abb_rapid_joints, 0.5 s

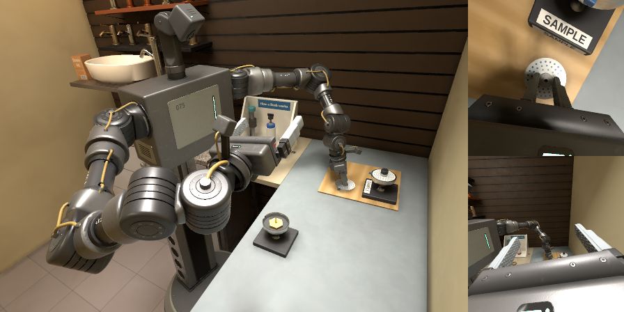R joints 72 39 -37 86 -47 55 -116, 554 -147 586, -20 97 17, 97 16 19, 110. L joints 81 65 -121 100 -42 -25 -34, 469 509 34, 28 14 -95, 45 -89 0, 26. Torso joints 857. Base. Camera 853 -527 803, -63 59 -50, 72 69 -9
T_ROB_R: MoveAbsJ [72.1,39.1,-37.5,86.0,-46.6,55.5,-115.6], vmax, fine, tool0;
T_ROB_R: g_MoveTo 110.0;
T_ROB_L: MoveAbsJ [81.4,65.5,-120.5,100.5,-42.2,-25.3,-34.1], vmax, fine, tool0;
T_ROB_L: g_MoveTo 26.4;
Set_torso [857.0];
Set_base [0.0,0.0,0.0];

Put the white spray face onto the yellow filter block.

T_ROB_R: MoveAbsJ [72.2,39.1,-37.5,85.9,-46.6,55.6,-115.7], vmax, fine, tool0;
T_ROB_L: MoveAbsJ [92.2,68.1,-116.8,112.0,-58.3,-23.9,-30.8], vmax, fine, tool0;
T_ROB_L: g_MoveTo 21.9;
